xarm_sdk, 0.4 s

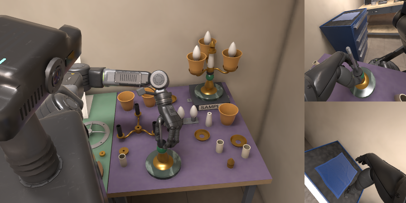R 339 -518 510, 0 0 -100, 100 0 0, 96, tips 15 -12 123, 21 106 124, 4 106 125, -13 107 122, -28 104 102. L 303 271 129, -39 -13 -91, -34 94 2, 32, tips 15 -22 125, 24 -69 126, 6 -68 126, -10 -42 59, -22 -41 53. Base. Camera 91 -308 811, 24 74 -62, 93 -37 -8
right.set_servo_cartesian([338.5, -518.0, 510.2, 179.8, -0.1, 90.0])
right.set_gripper_position(850)
right.move_thumb(14.9, -12.0, 123.1)
right.move_index(21.1, 105.6, 124.2)
right.move_middle(3.9, 106.3, 125.3)
right.move_ring(-12.6, 106.7, 121.6)
right.move_little(-28.2, 104.4, 102.2)
left.set_servo_cartesian([302.6, 271.5, 129.2, 178.9, -24.0, -159.5])
left.set_gripper_position(279)
left.move_thumb(15.3, -21.9, 124.5)
left.move_index(24.1, -68.6, 126.3)
left.move_middle(6.0, -68.3, 125.7)
left.move_ring(-10.4, -42.1, 58.5)
left.move_little(-21.9, -40.8, 53.0)
base.move(0.0, 0.0, 0.0)

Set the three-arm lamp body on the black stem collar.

left.set_servo_cartesian([307.8, 274.0, 143.8, 178.9, -24.1, -159.5])
left.set_gripper_position(446)
left.move_thumb(15.3, -13.6, 124.5)
left.move_index(24.0, -79.4, 125.3)
left.move_middle(6.0, -79.4, 125.7)
left.move_ring(-10.4, -42.1, 61.5)
left.move_little(-21.9, -40.8, 55.0)
base.move(0.1, 0.0, 0.0)
